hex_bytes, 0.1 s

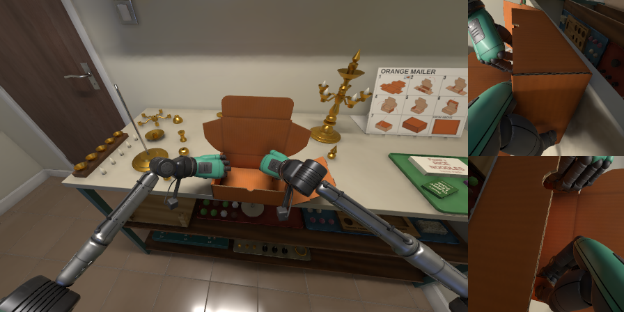R 139 419 396, 40 72 57, -82 0 57, 0, tips 14 37 124, 21 53 126, 4 52 124, -13 51 122, -28 49 109. L -58 439 415, 17 70 70, -98 9 15, 5, tips 14 -36 124, 21 -55 125, 4 -57 125, -12 -58 122, -28 -59 110. Base. Head 7 33. Camera 1287, -1 66 75, 100 2 0

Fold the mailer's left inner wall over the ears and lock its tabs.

800800800800800800FFF8007E88027F98118038008178007FE81880080080F800800800800800800800FFF800800800800800800800800800800800800800800800800800800800800
